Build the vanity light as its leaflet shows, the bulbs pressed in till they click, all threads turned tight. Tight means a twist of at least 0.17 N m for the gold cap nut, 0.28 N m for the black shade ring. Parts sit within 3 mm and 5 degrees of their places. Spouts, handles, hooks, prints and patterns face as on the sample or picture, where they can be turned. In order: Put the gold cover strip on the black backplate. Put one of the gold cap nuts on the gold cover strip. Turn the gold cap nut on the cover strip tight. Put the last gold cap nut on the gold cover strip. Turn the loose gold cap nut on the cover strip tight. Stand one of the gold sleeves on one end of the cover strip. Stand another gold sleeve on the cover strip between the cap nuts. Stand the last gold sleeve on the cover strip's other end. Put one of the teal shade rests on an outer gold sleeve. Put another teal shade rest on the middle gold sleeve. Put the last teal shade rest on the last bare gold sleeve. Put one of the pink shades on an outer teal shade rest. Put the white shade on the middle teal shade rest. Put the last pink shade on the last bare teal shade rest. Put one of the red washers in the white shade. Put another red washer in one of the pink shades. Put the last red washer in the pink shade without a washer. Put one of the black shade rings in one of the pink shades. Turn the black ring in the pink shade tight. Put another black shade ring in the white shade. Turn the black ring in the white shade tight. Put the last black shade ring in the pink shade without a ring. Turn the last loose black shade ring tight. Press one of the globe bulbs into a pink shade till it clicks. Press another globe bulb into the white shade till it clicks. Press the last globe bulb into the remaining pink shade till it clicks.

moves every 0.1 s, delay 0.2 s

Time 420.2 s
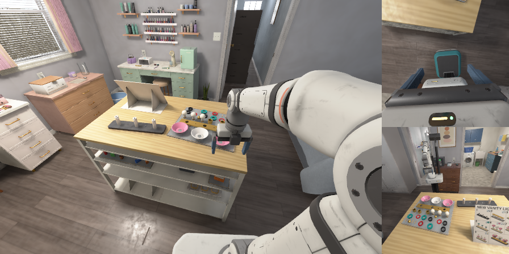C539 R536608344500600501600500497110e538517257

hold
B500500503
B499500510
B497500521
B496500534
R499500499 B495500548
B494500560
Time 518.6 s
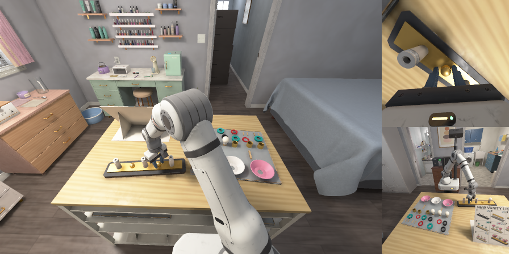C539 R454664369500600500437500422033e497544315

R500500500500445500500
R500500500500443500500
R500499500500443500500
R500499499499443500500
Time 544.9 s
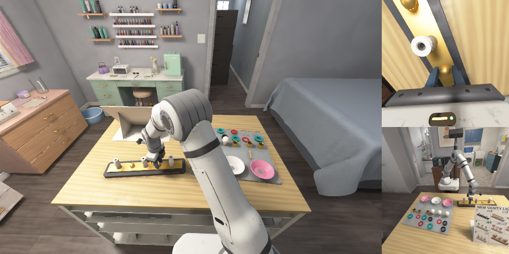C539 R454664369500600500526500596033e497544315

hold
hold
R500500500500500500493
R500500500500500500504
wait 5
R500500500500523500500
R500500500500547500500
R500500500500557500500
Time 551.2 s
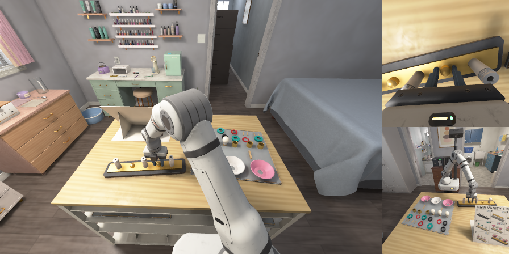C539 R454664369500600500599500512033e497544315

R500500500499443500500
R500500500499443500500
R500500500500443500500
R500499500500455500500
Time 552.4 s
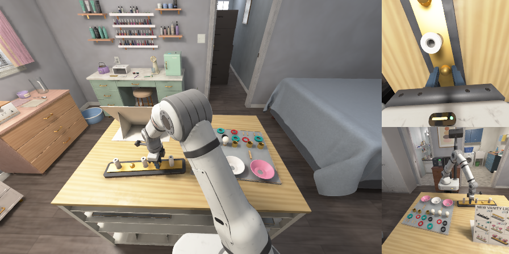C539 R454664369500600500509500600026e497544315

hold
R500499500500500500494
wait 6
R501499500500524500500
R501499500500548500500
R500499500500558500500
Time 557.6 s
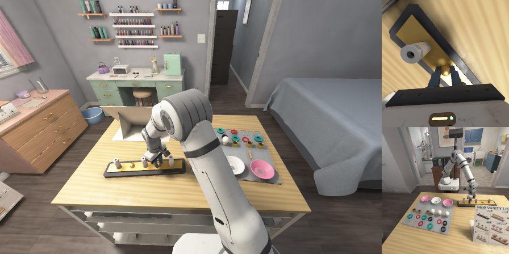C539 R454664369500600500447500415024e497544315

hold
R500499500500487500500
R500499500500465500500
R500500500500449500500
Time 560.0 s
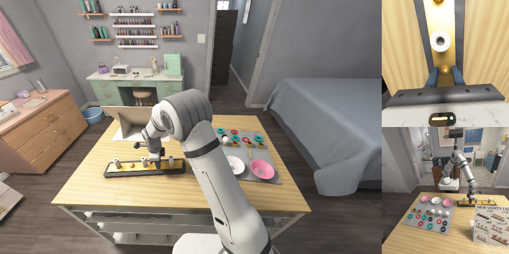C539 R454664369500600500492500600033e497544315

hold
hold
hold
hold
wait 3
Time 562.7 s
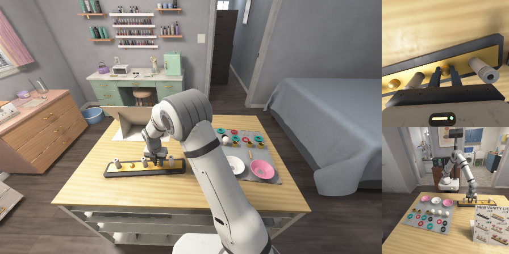C539 R454664369500600500599500486023e497544315

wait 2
R500500500500524500505
R500500500500548499500
R500500500500558500500
R500500500500558500500
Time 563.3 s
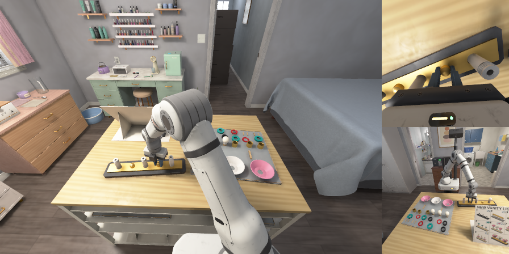C539 R454664369500600500594500465024e497544315

R500500500500558500500
R500500500500557499500
R500500500500558499500
R500500500500555500500
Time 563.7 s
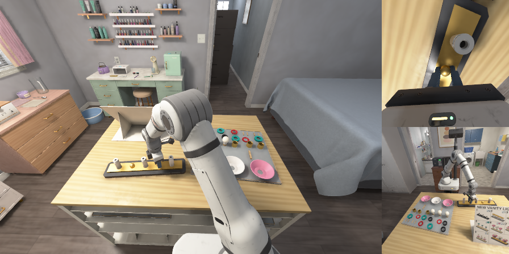C539 R454664369500600500536500407025e497544315

R500500500500537500500
R500500500500517500490
R500500500500510500490
R500500500500511500490
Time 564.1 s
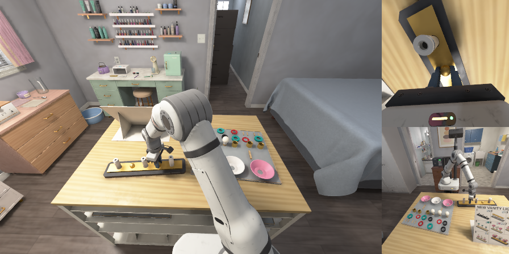C539 R454664369500600500474500403023e497544315

R500500500500508500500
hold
hold
hold
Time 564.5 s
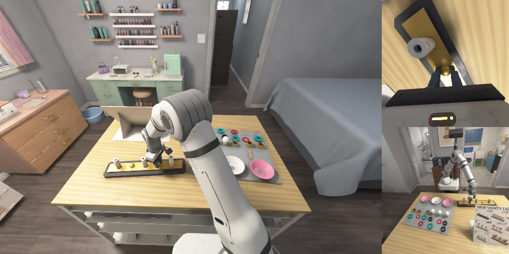C539 R454664369500600500465500406023e497544315

hold
R500500500500501500512
hold
hold
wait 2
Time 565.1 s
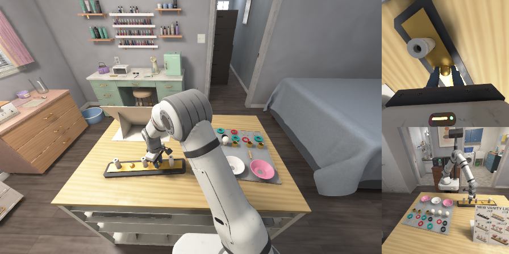C539 R454664369500600500464500407033e497544315

hold
R500494500
R500483500
R504471501500499500500
R510464503500496500500
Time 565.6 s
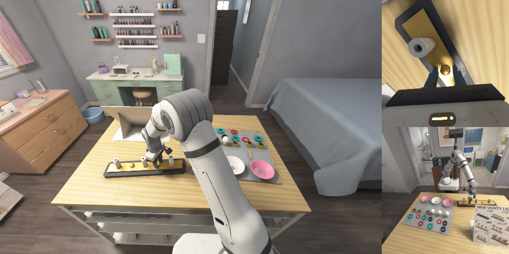C539 R454663369500600500464500407035e497544315

R520461507500491500500
R531463512500487500500
R541470515500485500515
R547479517500485500500
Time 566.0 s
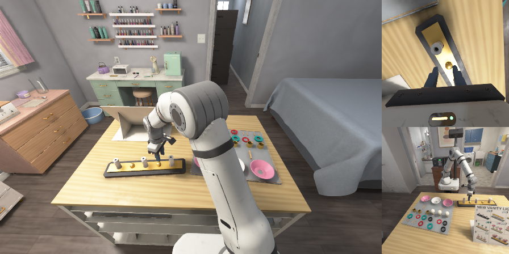C539 R462646372500600500475500403035e506535309

R551488517500485499500
R552496518500486499500
R553499519500486500500
R553500519499486500500
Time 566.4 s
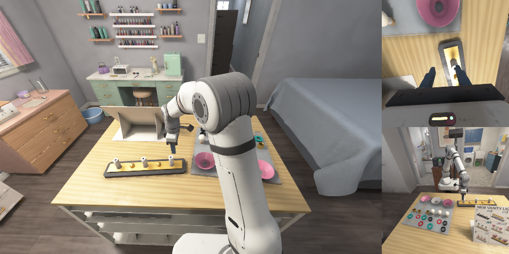C539 R480640379500600500494500400050e514532308

R553500518500486499500
R552501518500486499500
R552500518500486500500
R553500519500487500500
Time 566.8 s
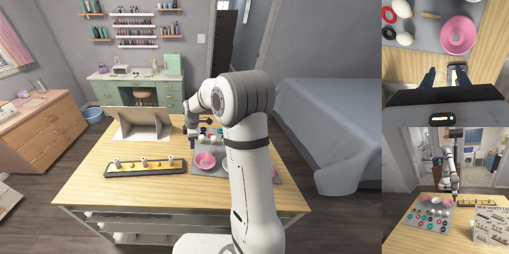C539 R505640388500600500517500401050e525532312

R553500519500487500500
R553500518500486499500
R553500519500486499500
R552500518500486500500
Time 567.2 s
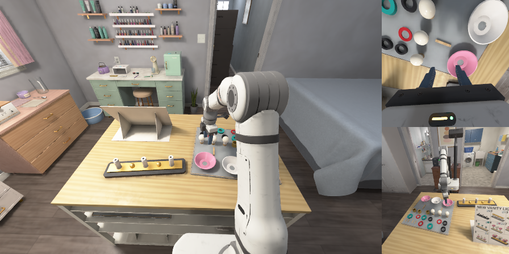C539 R525640395499600500534500406050e532533316

R552502518500486500500
R552505518501486500500
R550511518500485500500
R548520517500485499500
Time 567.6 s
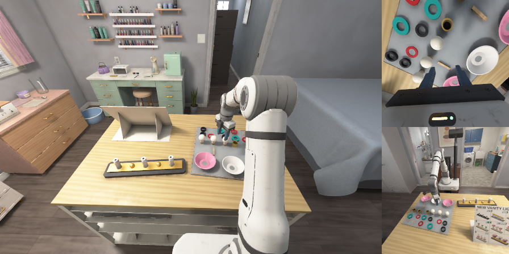C539 R547641403499600500553500415050e542537321

R541526515500486499500
R532528511501488500500
R521523507501491500500
R511514504
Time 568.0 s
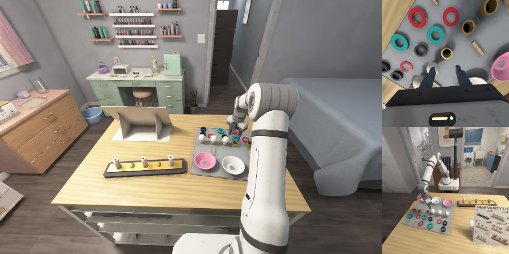C539 R566649410500600499569500428050e551545329

R505507501500498499500
hold
hold
hold
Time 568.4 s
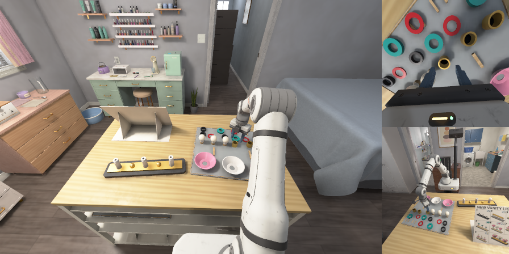C539 R571655411500600500574500433050e555549333

R499510502
R498521504
R499527503
R500524501
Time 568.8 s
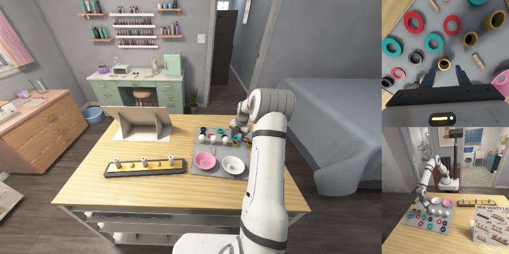C539 R571658412500600500574500433050e555550334

R500517499
R500510500
R500505500
R500501500
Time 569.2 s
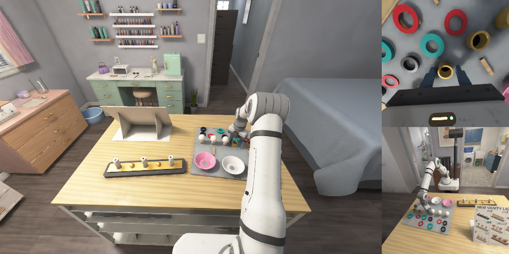C539 R570667412500600500574500433050e555555338

hold
R500499500500500500481
hold
hold
hold
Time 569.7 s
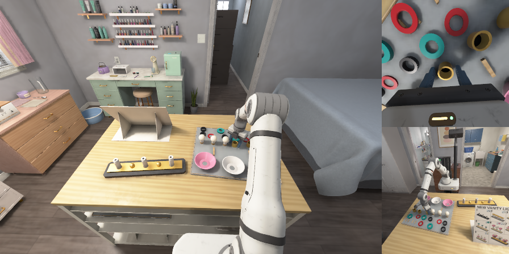C539 R570668413500600500574500433049e555556338

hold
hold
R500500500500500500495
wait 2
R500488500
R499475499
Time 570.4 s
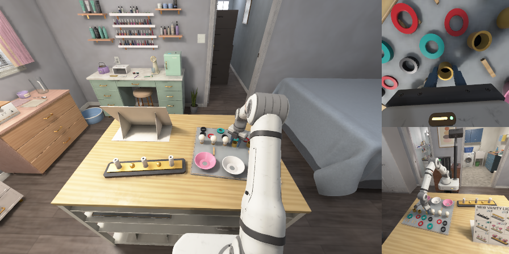C539 R570668413500600500574500433035e555556338

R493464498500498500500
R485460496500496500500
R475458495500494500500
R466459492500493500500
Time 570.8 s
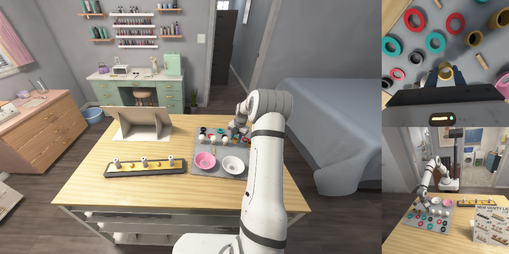C539 R568657412500600500575500434035e554551335

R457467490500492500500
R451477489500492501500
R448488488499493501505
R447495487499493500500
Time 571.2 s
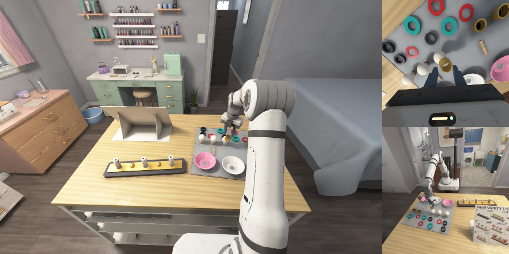C539 R553641408501600500582500442036e546542327

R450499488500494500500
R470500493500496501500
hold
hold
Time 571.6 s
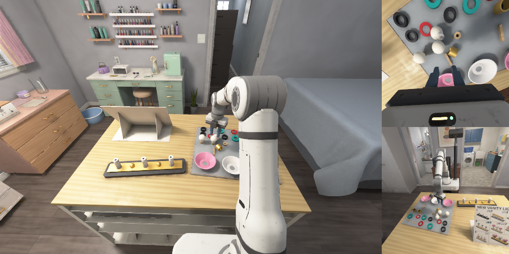C539 R532639403500600500587500451031e536537321

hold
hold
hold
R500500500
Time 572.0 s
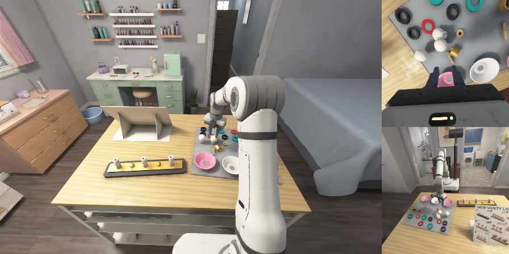C539 R531639403500600500587500451031e536537322

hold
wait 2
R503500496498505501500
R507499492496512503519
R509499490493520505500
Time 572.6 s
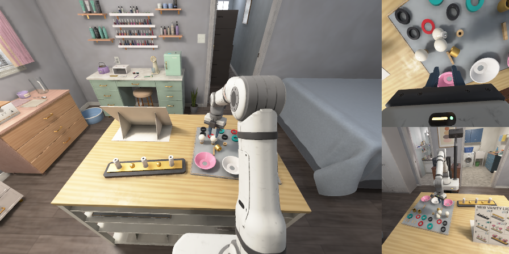C539 R532639403499600499586500449031e536537322

R508500489491526508500
R508502488491530510500
R509503487492530511500
R510506487493530511500
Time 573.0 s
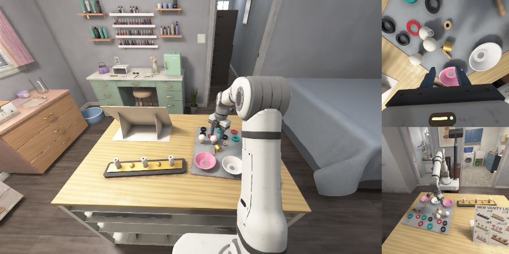C539 R535640398486599490562501422050e541538322

R509511489494530512500
R506511492495530513500
R504509496497530514500
R502508498499531514500
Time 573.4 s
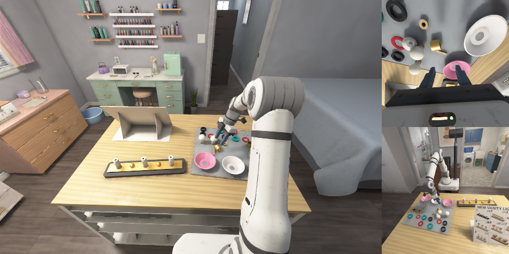C539 R539643394464593492523500403050e548538322

R503508498501531513500
R503509499502530513500
R504510499503530513500
R504511500505530513500
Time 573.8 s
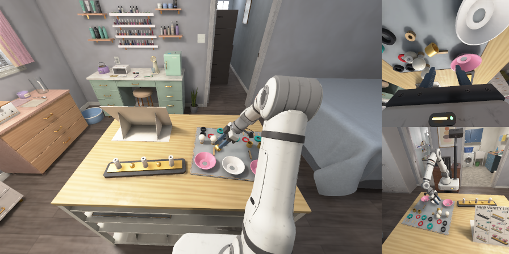C539 R540646393448585509483500401050e553537319

R505511500507530512500
R506512500508530511500
R507513501509531510500
R508512501509530509500
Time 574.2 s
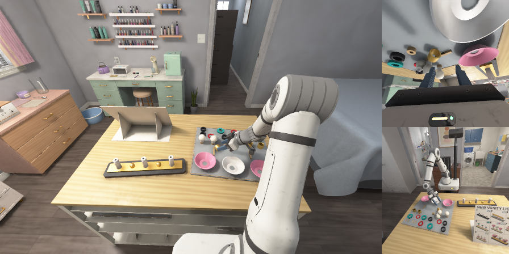C539 R542652393445571544438500421050e557536316

R509511500509528508500
R508509500508521505500
R506506501505513502500
R503502501503506501500
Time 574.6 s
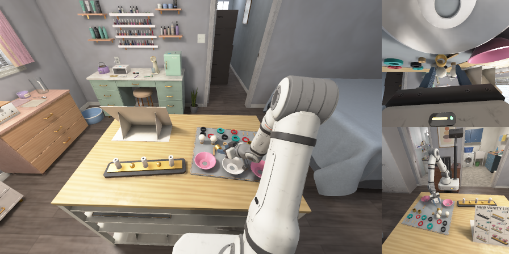C539 R545657393458559569414500448050e558537317

hold
R500499500500501500500
hold
hold
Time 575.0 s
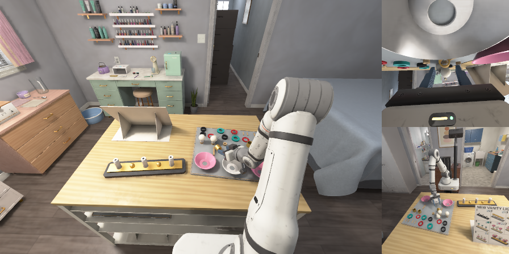C539 R546658394463556574410500456050e558538319

R496504509493499497500
R493508518488499494500
R490513523491500495500
R491517521496501498500
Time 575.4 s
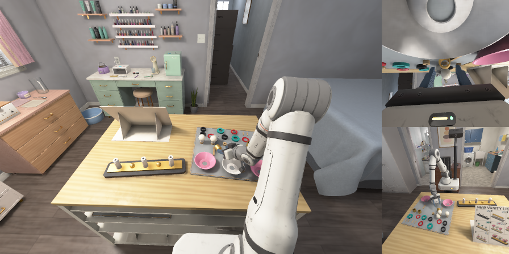C539 R545659397465564569411500455050e555538319

R493514515
R496508509
R498503504
hold
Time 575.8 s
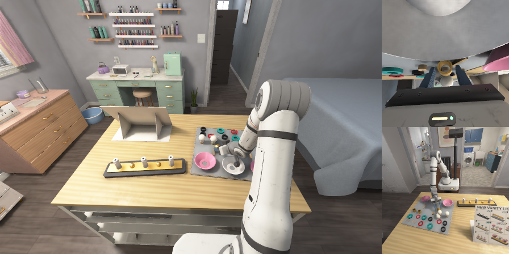C539 R542665404467567567410500456050e553542325

hold
R500499499500500500481
hold
hold
hold
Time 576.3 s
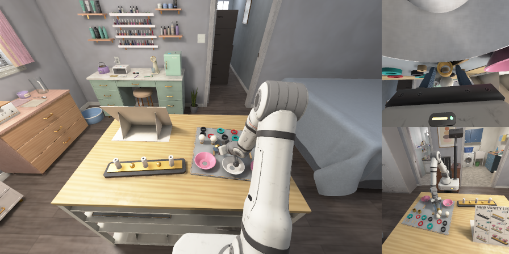C539 R542665404467567567410500456050e553542326

hold
hold
hold
R500500500500500500495
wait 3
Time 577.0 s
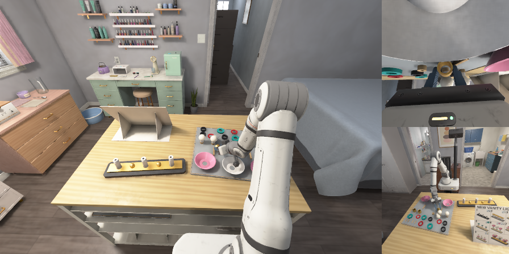C539 R542665404467567567410500456035e553542326

hold
R500488500
R500477500500499500500
R498471499499498499500
R493472498498496498500
R479475494495489497500
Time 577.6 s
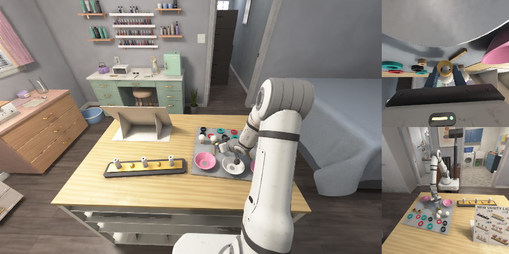C539 R542659404466567566411500455035e552539323

R465478489491481495500
R459484488489477492500
R458490487489475490500
R457494485490473489500
